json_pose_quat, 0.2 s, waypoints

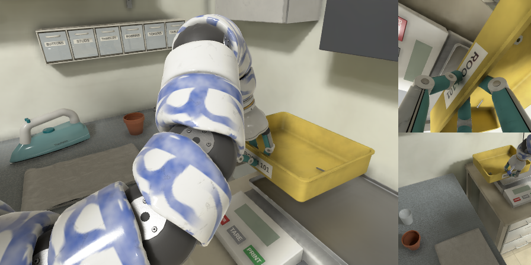R 514 -704 979, 15 -32 -94, 42 -84 35, 0, tips 0 -12 145, 6 2 145, -4 2 146. Camera -9 -560 1321, 89 -1 -45, -3 -100 -4
{"arm": {"position": [0.514, -0.704, 0.979], "rotation": [0.175, 0.958, 0.225, 0.038], "gripper": 0.000, "thumb": [0.000, -0.012, 0.145], "index": [0.006, 0.002, 0.145], "middle": [-0.004, 0.002, 0.146]}}

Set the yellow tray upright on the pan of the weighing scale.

{"arm": {"position": [0.464, -0.739, 0.977], "rotation": [0.183, 0.957, 0.222, 0.036], "gripper": 0.023, "thumb": [0.000, 0.009, 0.133], "index": [-0.020, -0.012, 0.123], "middle": [0.023, -0.013, 0.122]}}
